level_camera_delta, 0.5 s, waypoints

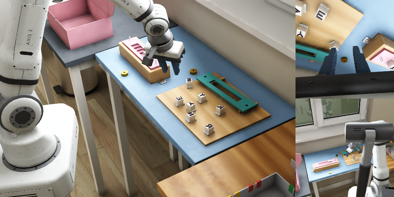R 5 769 1190, 15 94 30, -89 0 45, 30. Camera 877, -5 59 80, 100 9 0

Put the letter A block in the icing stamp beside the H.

R541531406499557501500
